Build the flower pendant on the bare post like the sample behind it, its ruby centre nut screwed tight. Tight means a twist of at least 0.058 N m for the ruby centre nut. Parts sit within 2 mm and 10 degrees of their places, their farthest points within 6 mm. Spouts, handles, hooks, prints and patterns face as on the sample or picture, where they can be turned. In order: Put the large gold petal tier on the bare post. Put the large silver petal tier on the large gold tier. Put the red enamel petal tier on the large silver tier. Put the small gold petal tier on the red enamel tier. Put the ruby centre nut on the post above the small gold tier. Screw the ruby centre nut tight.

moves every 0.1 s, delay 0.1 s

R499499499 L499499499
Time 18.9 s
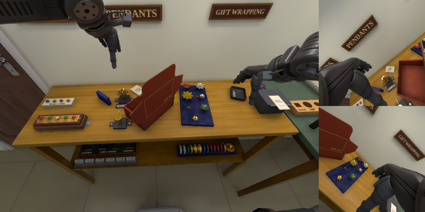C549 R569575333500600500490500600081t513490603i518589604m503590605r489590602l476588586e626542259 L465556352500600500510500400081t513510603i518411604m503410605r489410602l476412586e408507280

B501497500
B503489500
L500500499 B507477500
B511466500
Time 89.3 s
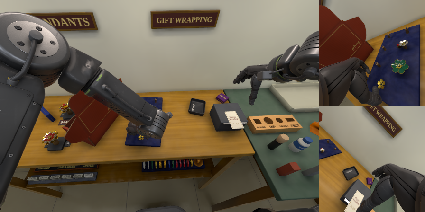C549 R568575333500600500490500600081t513490603i518589604m503590605r489590602l476588586e626542259 L480625323500600500577500436023t513485590i514436591m505463563r491466556l482467550e446528303

hold
hold
hold
L498499499
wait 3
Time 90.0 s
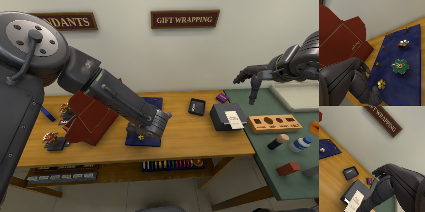C549 R568575333500600500490500600081t513490603i518589604m503590605r489590602l476588586e626542259 L480625323500600500577500436023t513485590i514436591m505463563r491466556l482467550e446528303

hold
L499503499
L499508499
L499516499
L499522499e501522506
L499524499e501524506
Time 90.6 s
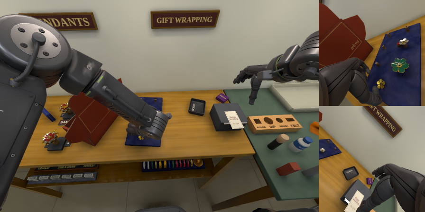C549 R568575333500600500490500600081t513490603i518589604m503590605r489590602l476588586e626542259 L480627323500600500577500436023t513485590i514436591m505463563r491466556l482467550e446529304

L499522499e501522505
L499517499e499520504
L499512499e497516503
L500507499e496513502
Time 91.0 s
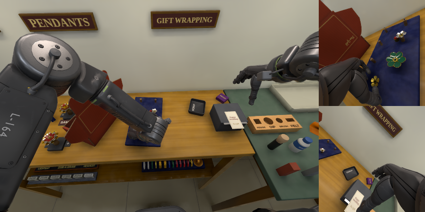C549 R568575333500600500490500600081t513490603i518589604m503590605r489590602l476588586e626542259 L480635323500600500577500436023t513485590i514436591m505463563r491466556l482467550e447537305

Le498508501
hold
L499500499
hold
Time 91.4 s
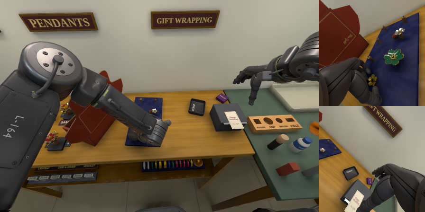C549 R568575333500600500490500600081t513490603i518589604m503590605r489590602l476588586e626542259 L480637323500600500577500436023t513485590i514436591m505463563r491466556l482467550e445540306

hold
Lt501495500i501505500
Lt501490500i501511500
Lt501489500i501512500
Lt500491500i500505500
Lt500499501i500500499
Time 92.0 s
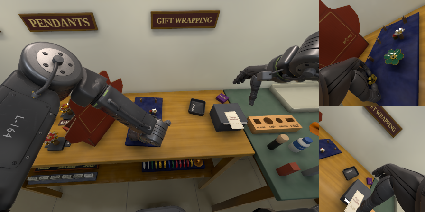C549 R568575333500600500490500600081t513490603i518589604m503590605r489590602l476588586e626542259 L480637323500600500577500436011t514478590i514444592m505463563r491466556l482467550e445540306

Lt499504499i500502498m500500498r500500499l500500499
Lt500505499m500500497r500500497l500500498
Lt500501499i501505500l501500498
Lm500500497l501500498
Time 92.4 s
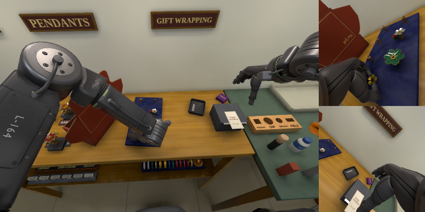C549 R568575333500600500490500600081t513490603i518589604m503590605r489590602l476588586e626542259 L480637323500600500577500436013t514480590i515445591m505463561r491466555l482467549e445540306

Li500502500r500500498l501499498
Li500503499m500500498
Ll500499499
L499499499
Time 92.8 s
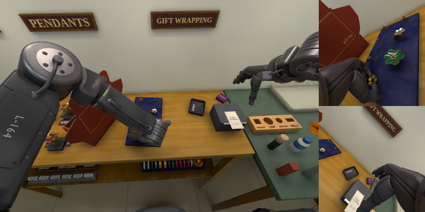C549 R568575333500600500490500600081t513490603i518589604m503590605r489590602l476588586e626542259 L480637323500600500577500436011t514479590i515447591m505463558r492466552l482467547e445540306

L499496499t500499499
L499491499
L499483499
L499474499
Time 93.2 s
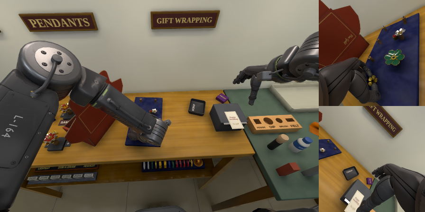C549 R568575333500600500490500600081t513490603i518589604m503590605r489590602l476588586e626542259 L480636323500600500577500436011t514479590i515448591m505464557r492466551l482466546e445539306

L499461498e497465492
L498450496500501500500e500451486
L497439492500502500500e501437479
L495433487500503500500e496433472
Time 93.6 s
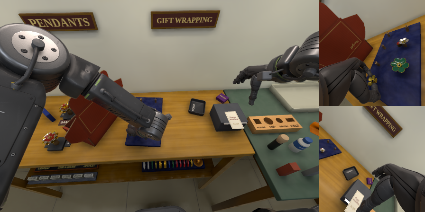C549 R568575333500600500490500600081t513490603i518589604m503590605r489590602l476588586e626542259 L480625322501600500577500436011t514479590i515448591m505464557r492466551l482466546e444529303

L493429484500505500500e489434466
L492428482500505500500e488434458
L492427481500506501500e482440455
L491427480499506501500e481443448
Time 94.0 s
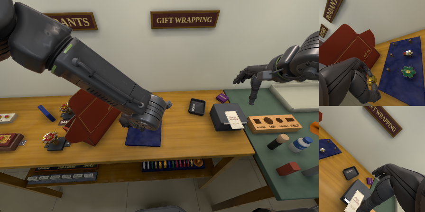C549 R568575333500600500490500600081t513490603i518589604m503590605r489590602l476588586e626542259 L478603319501600501574500433011t514479590i515448591m505464557r492466551l482466546e441508293

L490427480499507501500e476449444
L487428480499507500500e474453438
L479431482500508500500e466462436
L470437484500508500500e454475440
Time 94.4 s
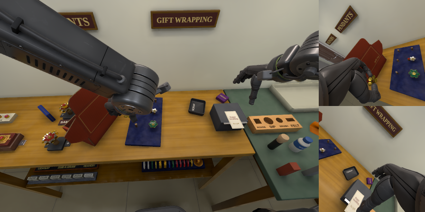C549 R568575333500600500490500600081t513490603i518589604m503590605r489590602l476588586e626542259 L476583313500600501570500428011t514479590i515448591m505464557r492466551l482466546e434490276

L456448489500508500500e441492447
L443461493499508500500e431508453
L433476499499508500500e423525462
L427489502499508501500
